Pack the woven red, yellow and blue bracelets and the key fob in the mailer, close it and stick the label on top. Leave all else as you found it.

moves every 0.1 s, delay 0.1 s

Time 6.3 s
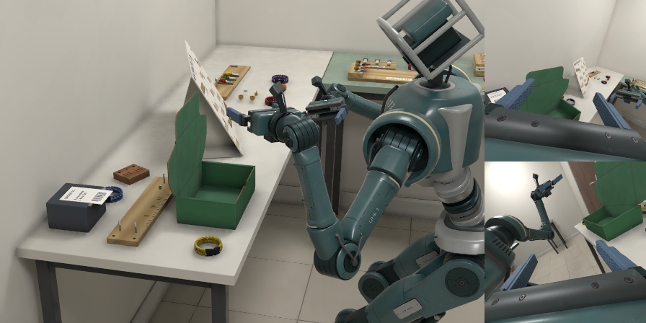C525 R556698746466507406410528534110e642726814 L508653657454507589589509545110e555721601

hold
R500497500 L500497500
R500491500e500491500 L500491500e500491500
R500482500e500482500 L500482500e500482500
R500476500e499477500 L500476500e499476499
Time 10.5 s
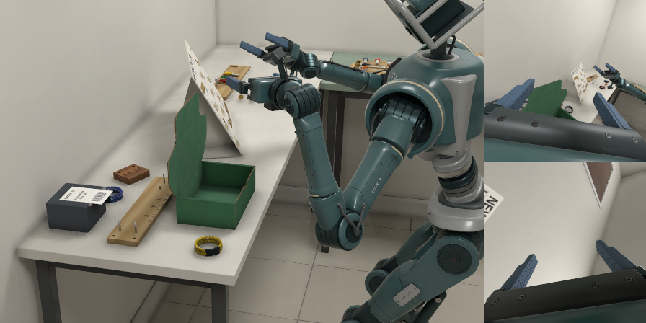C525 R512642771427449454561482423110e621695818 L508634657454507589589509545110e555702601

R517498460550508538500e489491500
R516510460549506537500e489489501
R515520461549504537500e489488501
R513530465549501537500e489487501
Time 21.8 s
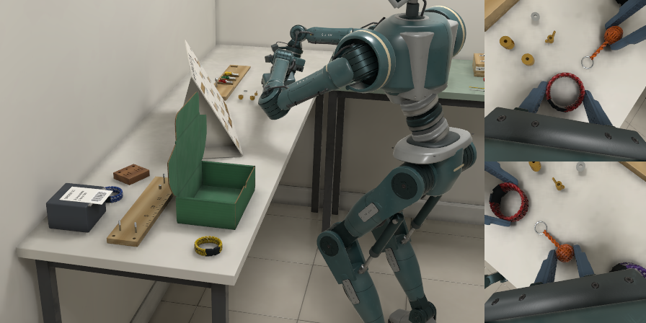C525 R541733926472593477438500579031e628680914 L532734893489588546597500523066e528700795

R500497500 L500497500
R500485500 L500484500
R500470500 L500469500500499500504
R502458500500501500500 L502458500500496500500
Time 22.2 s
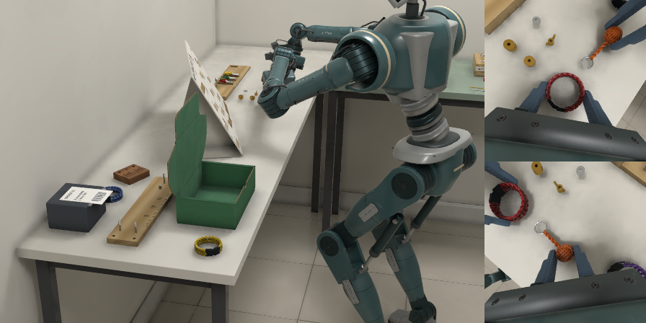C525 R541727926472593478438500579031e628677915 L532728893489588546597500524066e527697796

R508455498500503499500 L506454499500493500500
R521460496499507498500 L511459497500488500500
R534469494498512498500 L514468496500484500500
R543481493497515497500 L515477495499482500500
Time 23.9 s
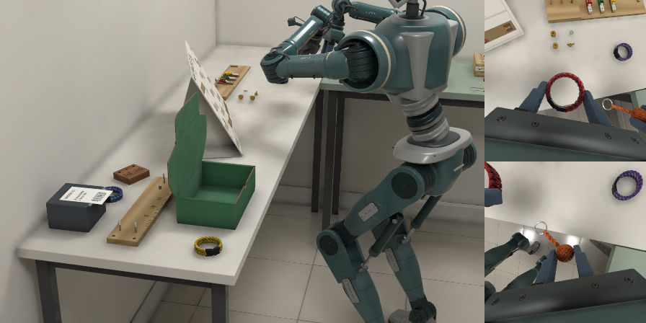C525 R579705919473595485481510598031e667671927 L549699887462588528559500581066e530677815

B498505503
B497508505
B496511506
B495513507
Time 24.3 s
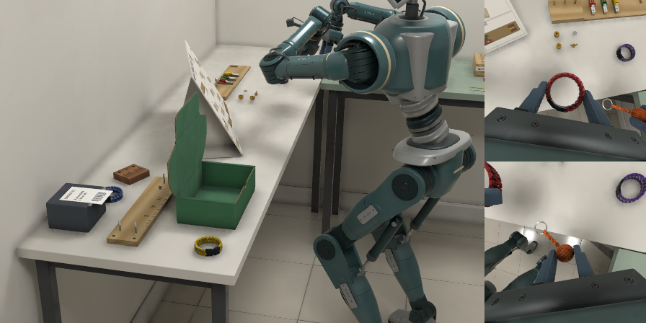C525 R576705915473595485480510597031e664671924 L547699883461588527558500582066e528677810

B494515508
B493518510
B492521511
B491523513
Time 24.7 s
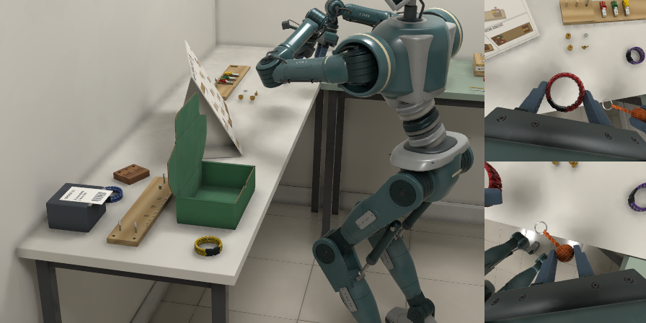C525 R570705906474595484477510597031e657671917 L542699873461588526556500583066e525677800

B491525514
B490527515
B489529516
B488530517
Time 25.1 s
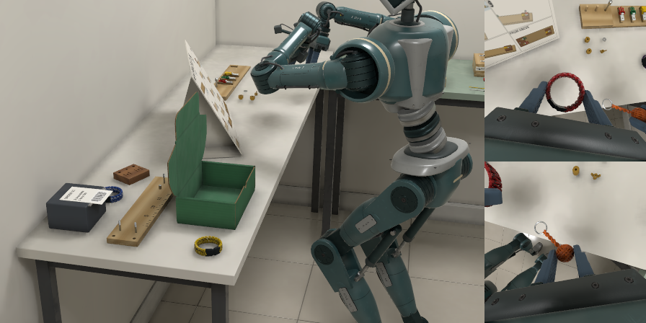C525 R561705892475595483473510596031e648671907 L534699858460588524552500586066e521677784

B487532518
B487534519
B486536519
B486537520
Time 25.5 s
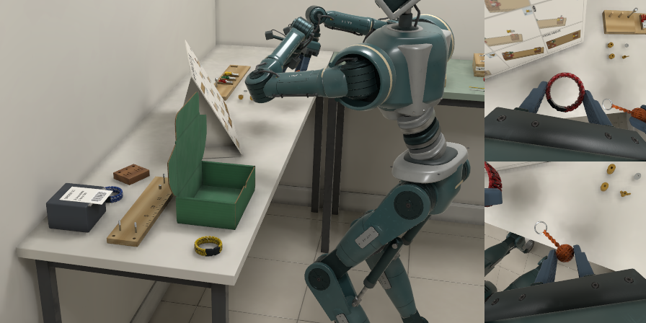C525 R550705874476595482468510594031e636671893 L526699838458588522547500588066e516677764

B485538521
B485539522
B484540522
B484540522
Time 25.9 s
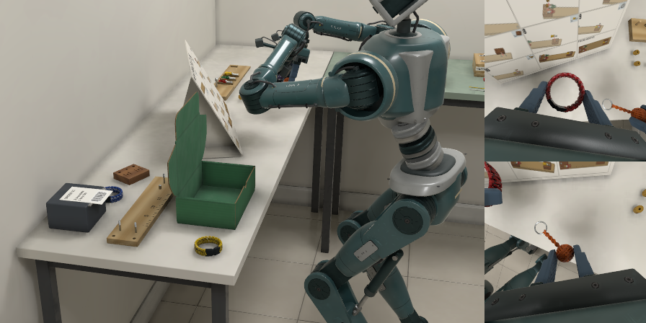C525 R540705852477595480462510592031e624671877 L517699815457588520541500591066e512677740

B484540522
B484541523
B484542523
B484541523
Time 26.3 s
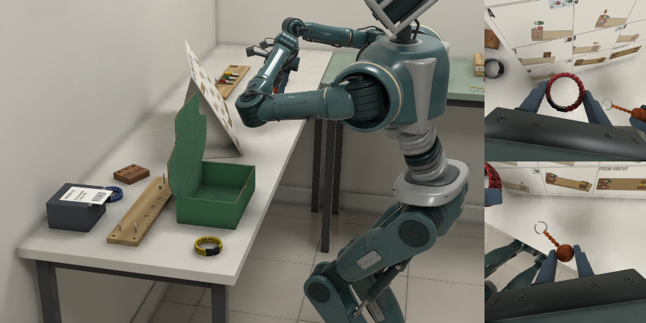C525 R530705828478595479456510589031e612671859 L510699789456588517535500594066e510677714

B484540522
B484540522
B484540522
B485540522
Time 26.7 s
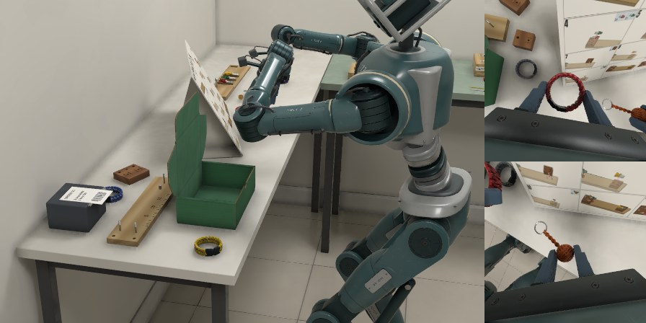C525 R522705804480595477450510586031e602671840 L504699764455588514529500596066e509677689

B485539522
B485538521
B486536520
B487534519
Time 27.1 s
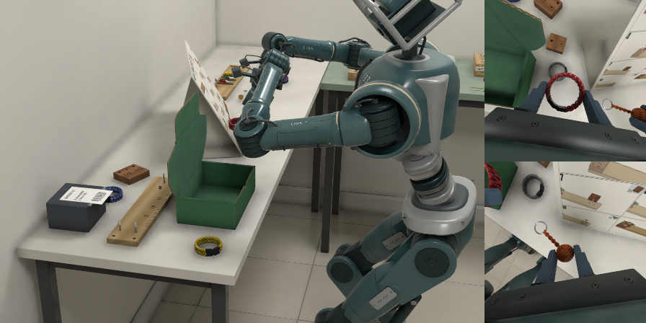C525 R515705781481595476445510583031e593671822 L500698740454588511523500597066e510677666

B487532518
B488531517
B489530516
B489528516
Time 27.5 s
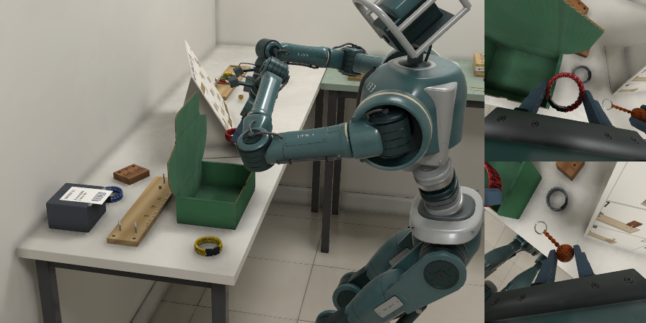C525 R511705762482595475441510580031e587671806 L498698720453588509518500598066e512677646

B490526515
B491524513
B492521511
B493519510
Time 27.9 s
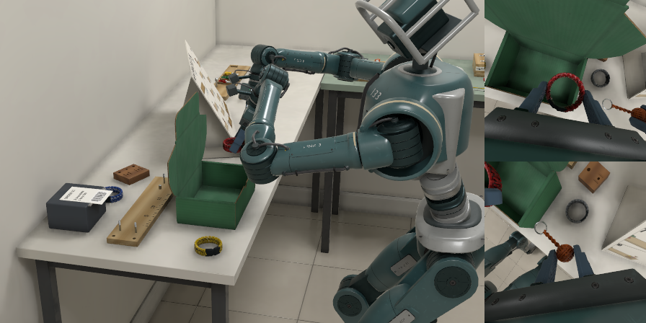C525 R509705746483595474438510578031e583671794 L497699705453588507514500599066e514677631

B494516509
B495514508
B495511507
B496509505
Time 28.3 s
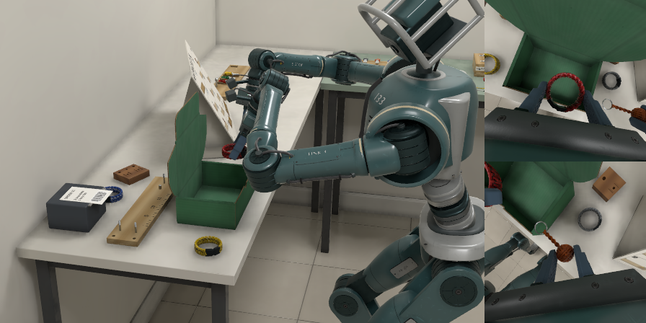C525 R507705737484595474436510576031e580671787 L497699695453588506512500599066e515677622

B498506503
B499504501
hold
hold
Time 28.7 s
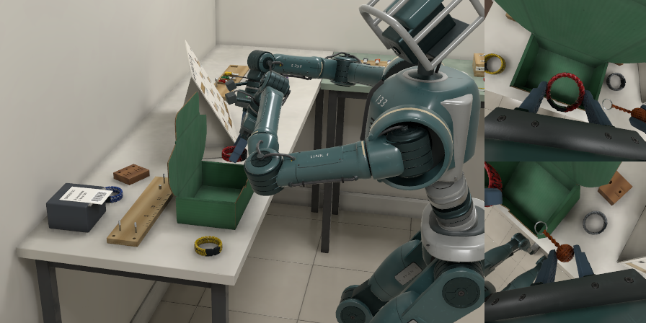C525 R507705735484595474436510576031e580671785 L497699693453588505511500599066e516677620

hold
hold
hold
L488508493e497494488
L476516486e494487476
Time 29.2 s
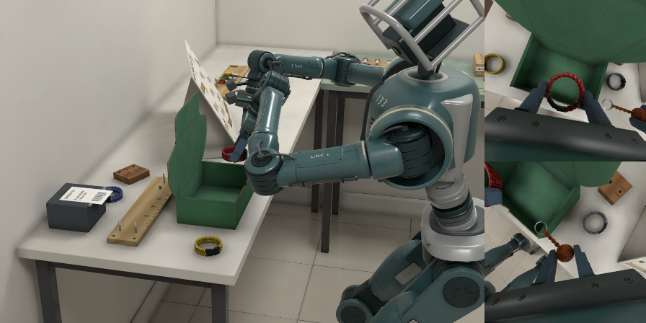C525 R507705735484595474436510576031e580671785 L496700692453588505512500599066e515676618

L466522480e495490470
L464525479e498500473
L469531482
L476536488
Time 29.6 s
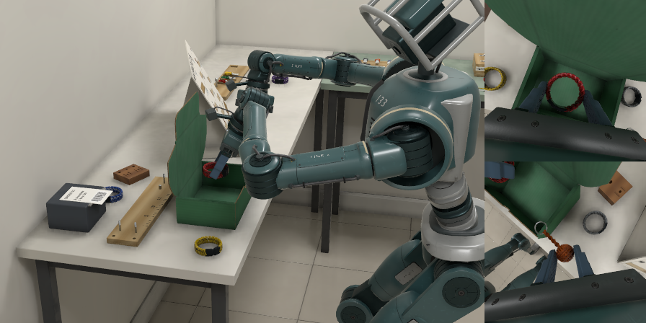C525 R507705735484595474436510576031e580671785 L482710684453588505511500599066e514675608

L484538495
L491539499
L495535501
L496528501
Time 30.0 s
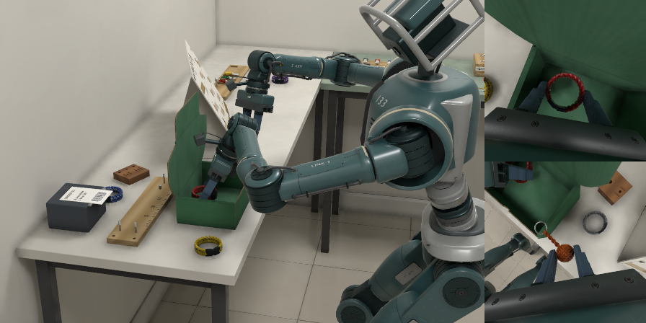C525 R507705735484595474436510576031e580671785 L477726683453588505511500599066e516682606

L497521501
L499516501500500500511
L500508501
L500502500
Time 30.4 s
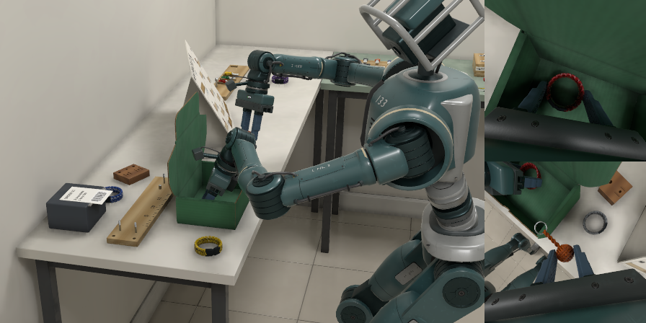C525 R507705735484595474436510576031e580671785 L476733683453588505511500599077e517685607

hold
R499500497 L500498500
R496501485 L502485500
R492503470 L504469499
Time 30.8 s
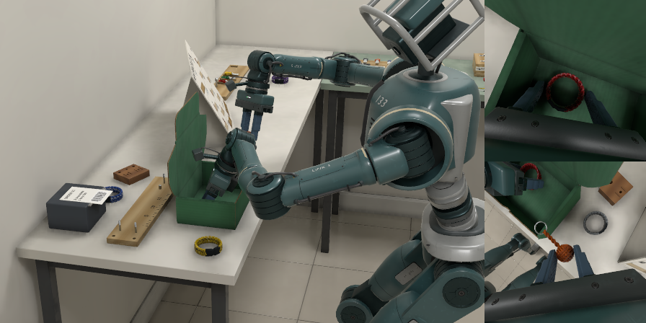C525 R507705733484595474436510576031e578671784 L476731683453588505511500599077e517684607

R489504458 L506457498
R487505452 L507453495500501500517
R486505450 L507459484500503499500
R487505450 L507470469500506499500
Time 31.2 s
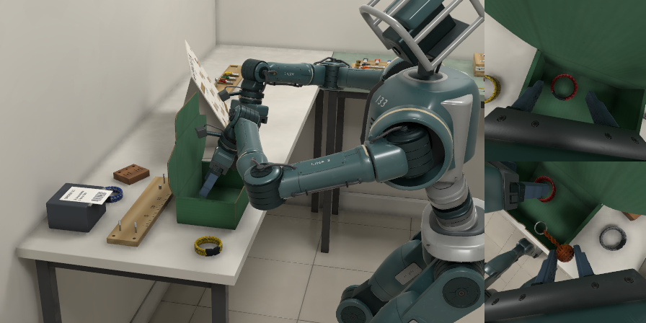C525 R501707714484595474436510576031e566673775 L479713680453588506514500599089e515677603

R487505450 L507485456500508499500
R487506452 L506495449500510499500
R487513458 L506502447499511499500
R487522467 L506503447499511499500
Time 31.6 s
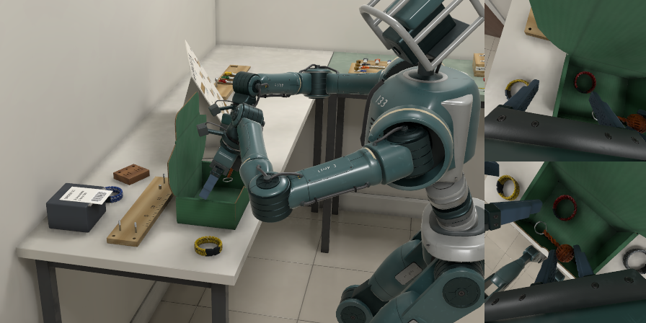C525 R496711694484595474436510576031e555674762 L482709660455589513527500596094e519675581

R490532481 L507510447499511499500
R493537495 L506516450500510499500
R495535501 L505521456500509499500
R496529502 L504521464500507499500
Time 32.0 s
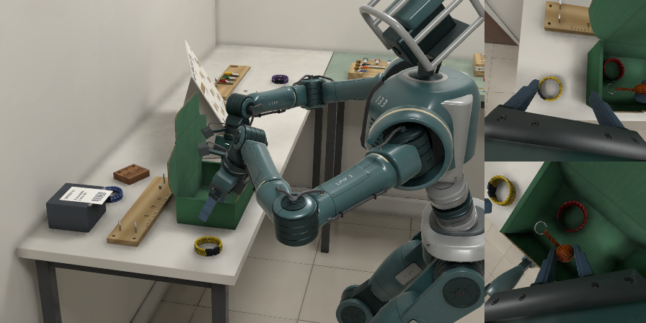C525 R492725690484595474436510576031e554681757 L484715639459589519541500591094e531675559

R497521501 L503513480500504499500
R498515501500500500512 L501505493
R499509501
hold
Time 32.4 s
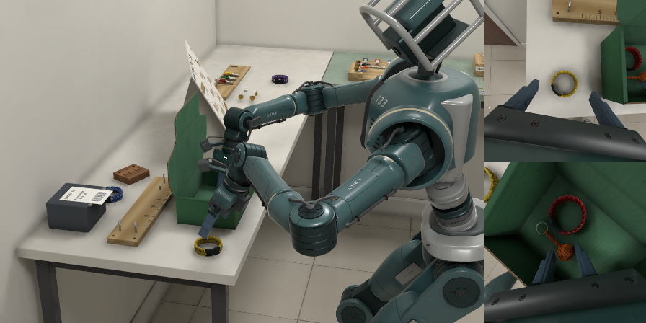C525 R491732690484595474436510576043e554684756 L485718634460589520544500590094e536675554

hold
R500497500
R502485499
R504471499
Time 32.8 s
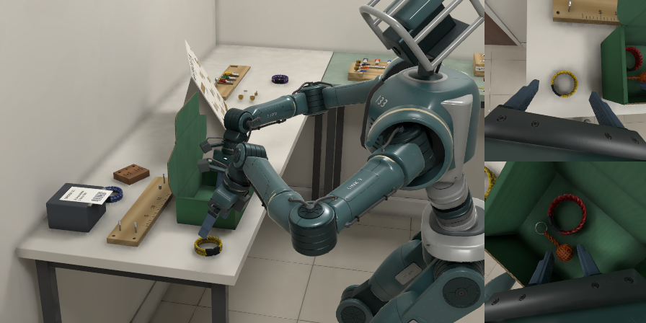C525 R491730690484595474436510576043e554683756 L485718634460590520544500590094e536675554

R506460499
R507455501500501501500
R508459510500505502500
R509468522500510502500
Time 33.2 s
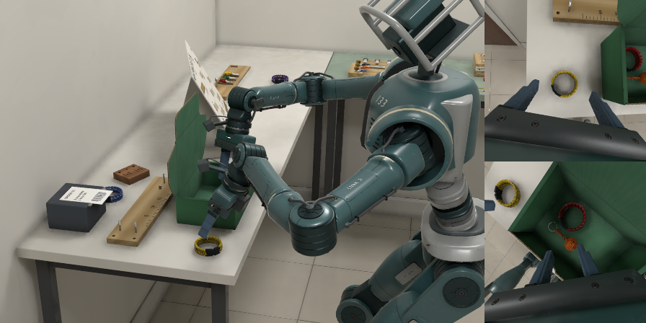C525 R494713691482595475438509578043e554675760 L485718634460590520544500590094e536675554

R509481534500514503500
R509491540501516505500
R509496542501517505500
R509496543501517505500
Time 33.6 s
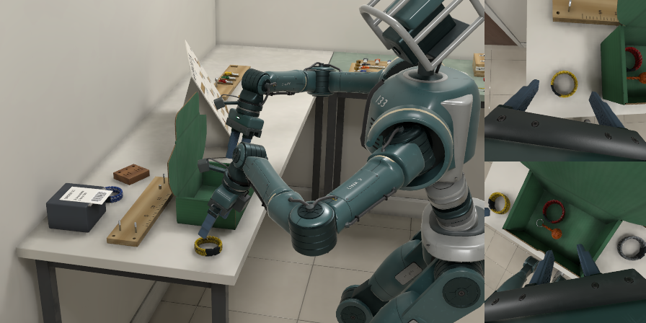C525 R498707706471594481456505590043e563673772 L485718634460590520544500590094e536675554

R509497543501517505500
R509497542501517505500
R509497543501517504500
R509496543501517504500
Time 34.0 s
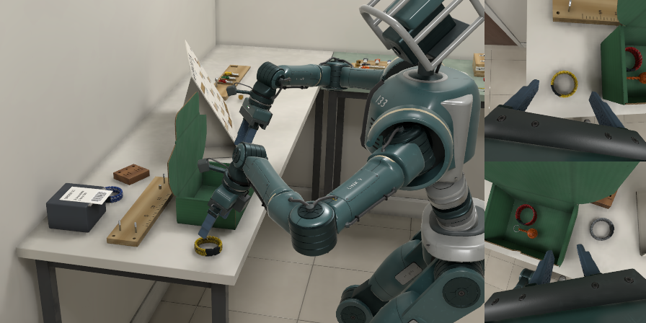C525 R502705724460591490479501598043e575673782 L485718634460590520544500590094e536675554

R509497539501516504500
R508497532501513504500
R504498519500507502500
R501499507500503501500
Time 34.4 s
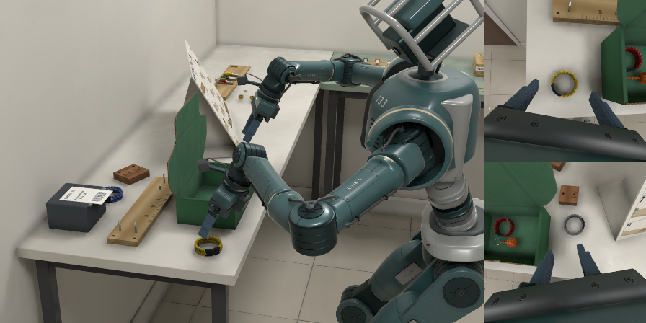C525 R505704737455589499497500600043e585672787 L485718634460590520544500590094e536675554

hold
hold
L498512501
L495524502e499506503
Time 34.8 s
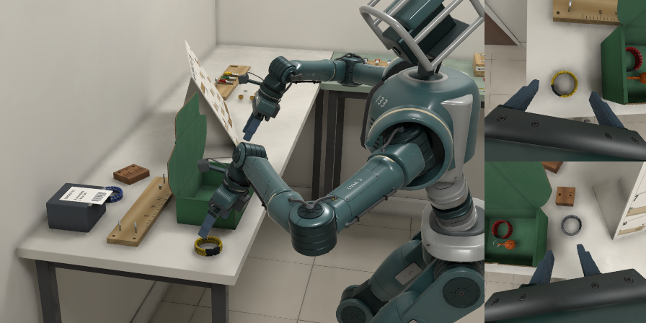C525 R505704738454589499498500600043e585672787 L484720634460589520544500590094e536676554

L494531503e498507505
L494528503e499509505
L496523502
L497519502
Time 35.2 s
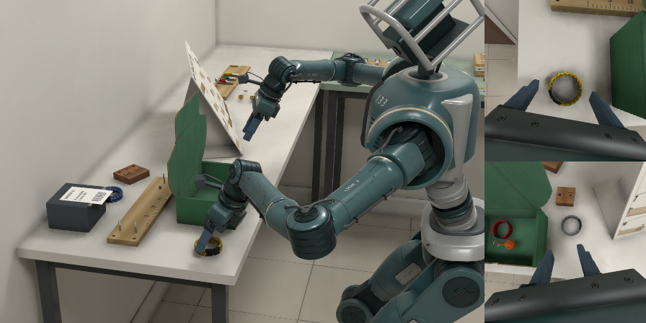C525 R505704737454589499498500600043e585672787 L482731636460590520544500590094e535679556

L498510501
hold
L500500500
L500500500500500500465
hold
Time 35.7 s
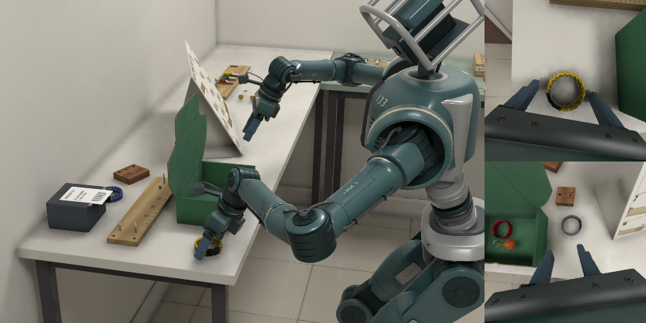C525 R505704737454589499498500600043e585672787 L482734636460590520544500590094e535681557

hold
hold
hold
hold
